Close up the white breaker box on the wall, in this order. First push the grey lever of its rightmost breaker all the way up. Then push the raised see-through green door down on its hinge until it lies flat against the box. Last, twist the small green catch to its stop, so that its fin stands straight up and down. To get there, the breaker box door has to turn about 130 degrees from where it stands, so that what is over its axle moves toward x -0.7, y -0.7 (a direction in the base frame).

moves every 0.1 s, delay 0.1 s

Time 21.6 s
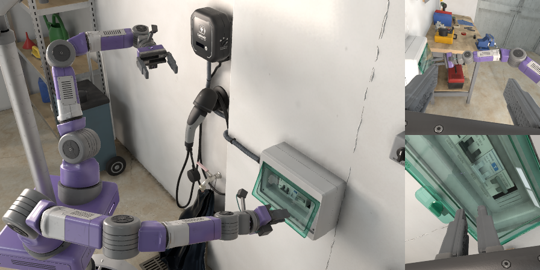C534 R569737492583528549541411480017e452705438 L468654577540522411409500459094e378645594

R509506505498497494500
R506506503498498496500
R505506502499499498500
R504506502499499499500
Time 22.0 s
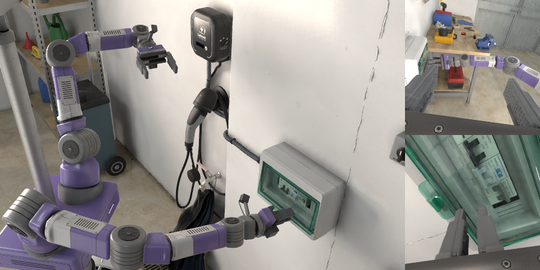C534 R573738494583519552531407483017e454718441 L468654577540521411409500459094e378645594

R503505502
R502500503499500499500
R501499503
R501500503
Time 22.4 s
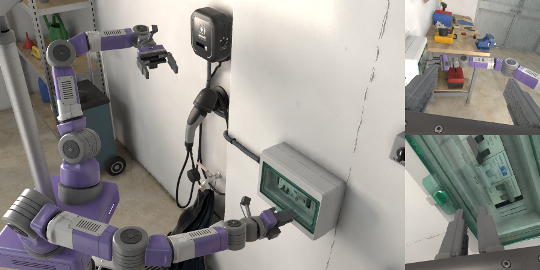C534 R574740495583517552530406484018e454720442 L468654577540522411409500459094e378645594

R502500503
hold
R501500502
R502500502
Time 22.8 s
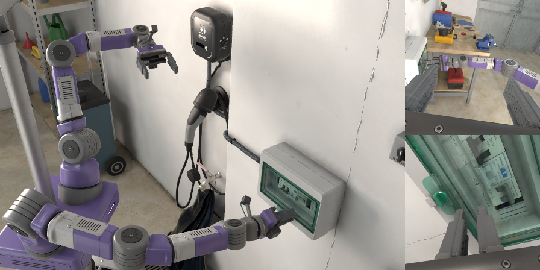C534 R575740495584517552529406484018e455721443 L468654577540522411409500459094e378645594

hold
hold
R496502501498498496503
R489504500496497491500
